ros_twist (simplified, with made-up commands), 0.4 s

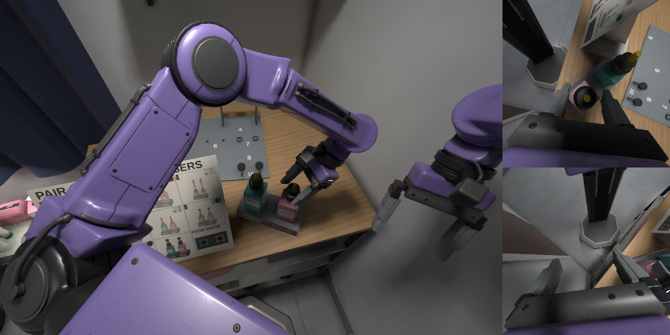R 362 -145 312, -48 0 -88, 0 100 0, 94. L 434 80 179, -39 37 -85, 68 73 1, 58. Base. Head 28 54. Camera 115 35 699, 52 27 -81, 46 -89 0

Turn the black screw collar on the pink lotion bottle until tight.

right_twist: {linear: {x: 0.000, y: 0.000, z: 0.000}, angular: {x: 0.00, y: 0.00, z: 0.00}}
right_gripper: {position: 0.094}
left_twist: {linear: {x: 0.004, y: -0.004, z: -0.003}, angular: {x: -0.17, y: -0.36, z: 1.05}}
left_gripper: {position: 0.058}
cmd_vel: {linear: {x: 0.000, y: 0.000}, angular: {z: 0.000}}
head: {pan: 0.00, tilt: 0.00}
